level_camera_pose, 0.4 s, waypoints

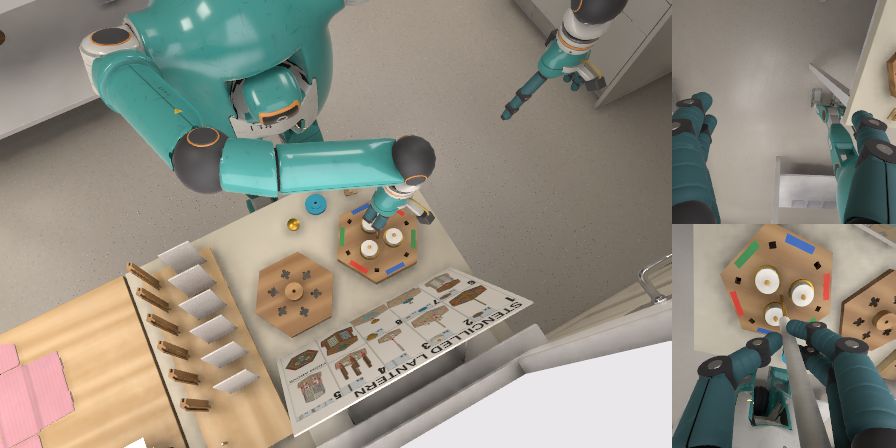R 62 880 363, -13 99 4, -63 -5 -78, 0, tips 0 -9 144, 12 10 147, -12 6 146. L 362 778 556, 0 100 0, -88 0 -47, 126, tips 0 75 145, 12 -74 147, -12 -74 147. Base. Camera 1885, -3 93 36, 100 3 0
R516720341487599504437495422000t500500500i500500500m500500500 L590695389500600500412500453126t500500500i500500500m500500500 B500500500

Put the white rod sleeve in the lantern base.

R515725341487599506437496422000t500502500i500495498m500499500
